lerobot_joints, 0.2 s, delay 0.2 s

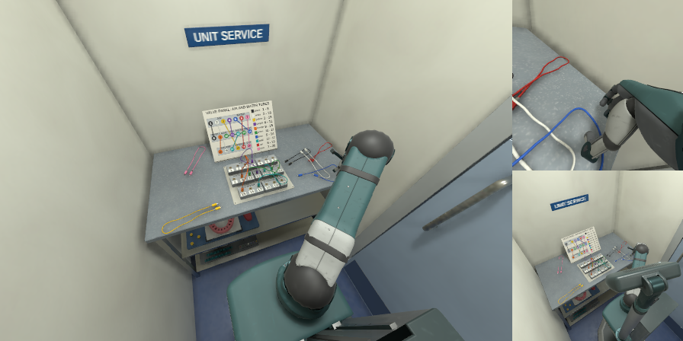R joints 52 49 89 2 28, 506 -517 38, 30 9 -95, 27 -96 0, 39, tips 15 9 109, 15 82 111, 6 43 74. Torso joints 639. Base. Head -19 47. Camera 15 147 740, 65 -22 -73, -32 -95 0
{"j1.pos": 51.7, "j2.pos": 48.9, "j3.pos": 88.7, "j4.pos": 1.9, "j5.pos": 28.5, "grip.pos": 40, "thumb_x.pos": 14.9, "thumb_y.pos": 8.6, "thumb_z.pos": 109.2, "index_x.pos": 15.2, "index_y.pos": 81.7, "index_z.pos": 110.6, "middle_x.pos": 5.7, "middle_y.pos": 43.2, "middle_z.pos": 73.9, "t1.pos": 638.7, "forward.pos": 0.0, "left.pos": 0.0, "turn_left.pos": 0.0, "pan.pos": -18.8, "tilt.pos": 47.0}

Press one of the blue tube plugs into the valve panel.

{"j1.pos": 51.7, "j2.pos": 45.1, "j3.pos": 88.8, "j4.pos": 5.6, "j5.pos": 28.4, "grip.pos": 35, "thumb_x.pos": 15.5, "thumb_y.pos": 12.8, "thumb_z.pos": 109.7, "index_x.pos": 15.0, "index_y.pos": 80.3, "index_z.pos": 110.5, "middle_x.pos": 5.7, "middle_y.pos": 42.9, "middle_z.pos": 73.7, "t1.pos": 638.7, "forward.pos": 0.0, "left.pos": 0.0, "turn_left.pos": 0.0, "pan.pos": -18.7, "tilt.pos": 47.0}
